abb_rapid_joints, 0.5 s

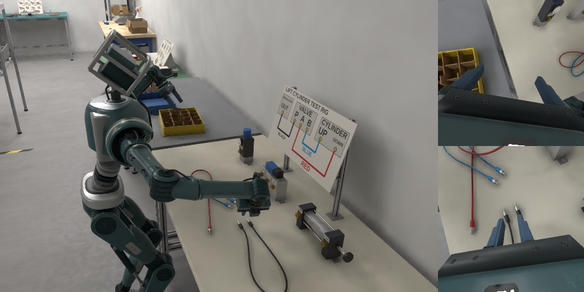R joints 84 84 -93 77 -53 81 -91, 416 -474 90, 11 57 -82, 98 -20 -1, 28. L joints 2 64 36 129 -90 99 2, 370 359 233, 52 -28 -80, -48 -88 -1, 110. Torso joints 385. Base. Camera -82 -1496 907, 31 84 -44, 94 -34 1
T_ROB_R: MoveAbsJ [84.1,84.0,-92.7,77.0,-53.0,80.9,-91.1], vmax, fine, tool0;
T_ROB_R: g_MoveTo 27.6;
T_ROB_L: MoveAbsJ [2.3,64.4,35.8,129.4,-90.5,98.6,2.1], vmax, fine, tool0;
T_ROB_L: g_MoveTo 110.0;
Set_torso [385.5];
Set_base [0.0,0.0,0.0];

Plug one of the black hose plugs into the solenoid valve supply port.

T_ROB_R: MoveAbsJ [83.1,81.9,-92.4,69.1,-52.8,89.0,-103.3], vmax, fine, tool0;
